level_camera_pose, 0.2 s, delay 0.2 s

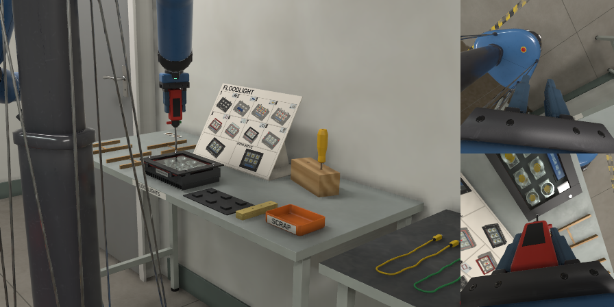R -190 345 1903, 0 100 -1, -94 0 -34, 46. L -513 442 1589, 0 100 0, 10 0 100, 28. Base. Camera 557, 0 26 97, 100 0 0
R453586726500600499406500466046 L372610647500600500510500600028 B500500500

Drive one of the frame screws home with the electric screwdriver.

R453589726500600499406500466036 L372610648500600500510500600028
